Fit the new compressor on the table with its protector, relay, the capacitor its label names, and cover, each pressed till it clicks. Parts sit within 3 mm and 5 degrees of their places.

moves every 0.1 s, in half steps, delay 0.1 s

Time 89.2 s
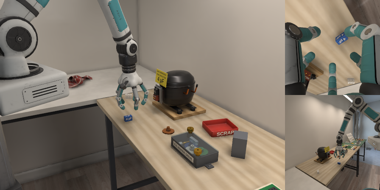C521 R487615522501600501455500590082t500451646i547485647m529540646r471540647l453485647e454464487

R499552495
R498536496
R499516497
hold
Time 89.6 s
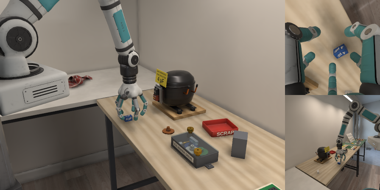C521 R486625522500600500454500589082t500451646i547485647m529540646r471540647l453485647e457470490

hold
R501502494
R502506492
R501514494
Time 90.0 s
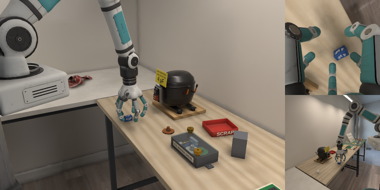C521 R487626521500600500454500589082t500451646i547485647m529540646r471540647l453485647e457470491

R499522497
R499526497
R499522497t500501500i498500500m499499500r501499500l502500500
R501514498t500504500i495501500m497496500r503496500l505502500
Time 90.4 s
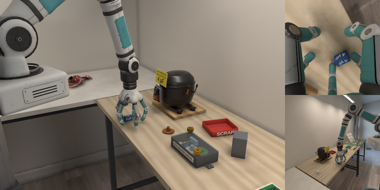C521 R487631521500600500455500589082t500451646i547485647m529540646r471540647l453485647e459474492

R501506498t500508500i492503500m495493500r505493500l508503500
R499502497t500510500i490504500m494491500r506491500l510503500
Rt500511500i490504500m494491500r507491500l510503500
R499498497500498500500t500498501i501500500m500501500r500501500l500500499
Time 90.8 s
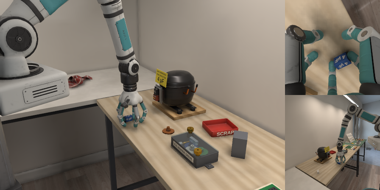C521 R487633521500600500455500589063t500462646i537488647m524532647r475532647l464488647e460476493

Rl497499500
Rt500494500
hold
Rt500502500i498500500m498498500r502498500l501500500
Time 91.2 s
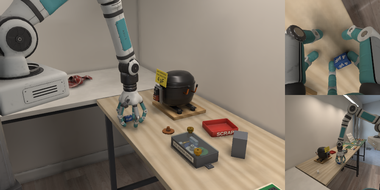C521 R487633521500600500454500589070t500457647i540487647m525535647r474535647l461487647e460476493

Rt500502500
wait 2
R499488497
R499476497
R501464498
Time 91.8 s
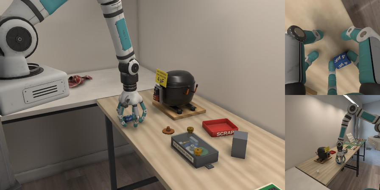C521 R487632521500600500454500589067t500459647i538488647m525533647r475533647l462487647e460475493

R501456498
R499458497
R499468497
R501482498
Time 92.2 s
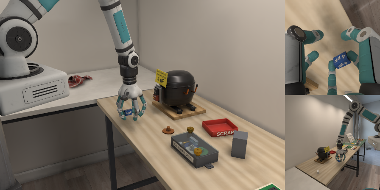C521 R487624521500600500454500589067t500459647i538488647m525533647r475533647l462487647e457469489

hold
hold
R499498497
hold
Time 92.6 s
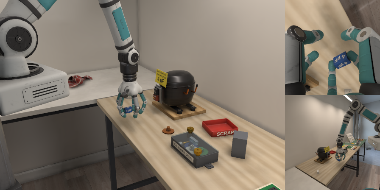C521 R487622521500600500454500589067t500459647i538488647m525533647r475533647l462487647e456467488

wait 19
R499486497501516498500
R500470500503532495500t500503499i495502498m496496498r504496498l505502498
R499458502506548494500t500507498i491503497m493492497r507492497l510503497
R501454505507560495500t500507498i490503497m492491497r508491497l510504497
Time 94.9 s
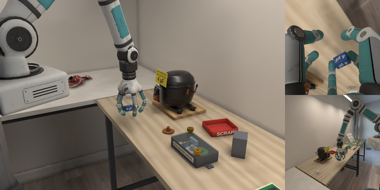C521 R487619521502600500465500594065t500459646i537488646m525532647r475532647l463488646e454465487

R504460516509566493500r507493497
R510468531509570493500i497501499m493496498l503501499
R516482544510572494500r507498498
R520496553512572495500
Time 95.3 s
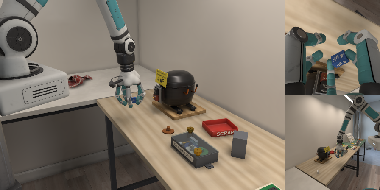C521 R488610525508600504513495599053t500466645i528491643m524526645r476525645l472491643e449460484

R524508549513572498500
R530514541513574498500
R534518529512572500500
R533518519512566500500
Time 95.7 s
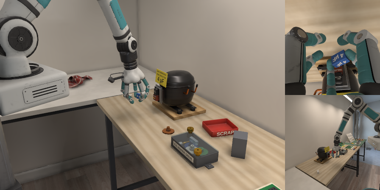C521 R494612536514599507563486577053t500466644i527491643m524525645r476525645l473491643e450464489

R526516511512554500500
R519512507509540501500
R511506504504522500500
R503500499
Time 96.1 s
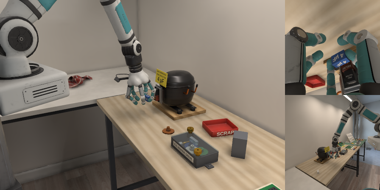C521 R500616540516598508588482544053t500466644i527491643m524525645r476525645l473491643e453468492

hold
R499498497500500500500
hold
hold
hold
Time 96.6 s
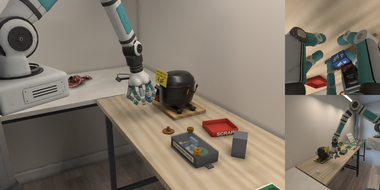C521 R500616540516598507590482541053t500466644i527491643m524525645r476525645l473491643e454469492

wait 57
R507498500
R512498503502498501500
R516498505
R517498503
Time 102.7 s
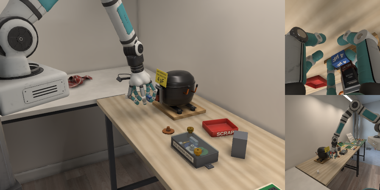C521 R501616541516598508589482541053t500466644i527491643m524525645r476525645l473491643e454470492

R516498505
R516498505
R512498503500498500500
R512496503
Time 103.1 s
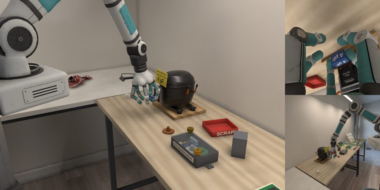C521 R505616542515598508589483542051t500466644i527491643m524523644r476523644l473491643e456471493

hold
hold
R504498500
hold
